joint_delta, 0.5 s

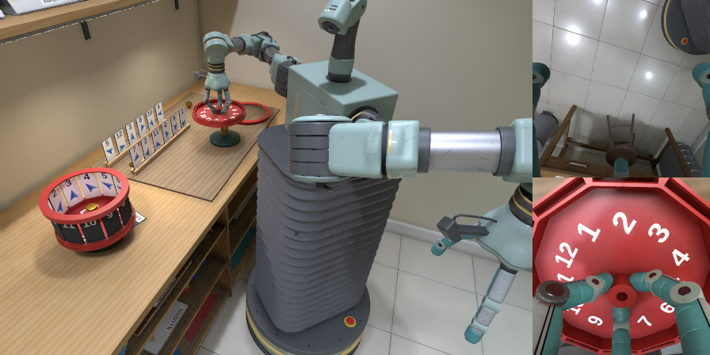R joints 96 105 -81 138 -124 126 -14, 219 -450 163, 1 0 -100, -100 -6 -1, 20, tips 0 -18 146, 15 9 146, -16 9 146. L joints 116 22 59 102 -72 -130 2, 164 587 340, 0 0 -100, 0 -100 0, 142, tips 0 82 147, 71 -41 147, -71 -41 147. Torso joints 318. Base. Camera 587 713 759, -36 -71 -61, -90 43 3

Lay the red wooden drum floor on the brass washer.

R497570461500481469412485t500525486i469482476m532481476 L498500502501501501499500 T501 B500500500
